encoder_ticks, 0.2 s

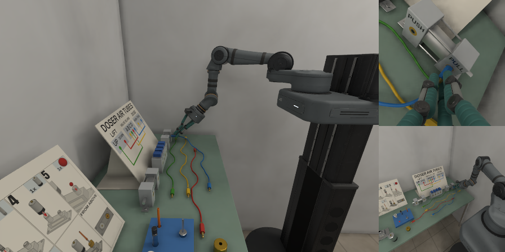R joints 61 -37 76 102 -20 -47 111, 637 -257 51, 67 7 -74, 74 -4 67, 10. Torso joints 966. Base. Camera 540 780 477, 2 -94 -34, -100 -2 1
2747,1632,2910,3204,1819,1514,3309,10,966,0,0,2048

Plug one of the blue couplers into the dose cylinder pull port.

2745,1632,2908,3204,1819,1516,3310,23,966,0,0,2048
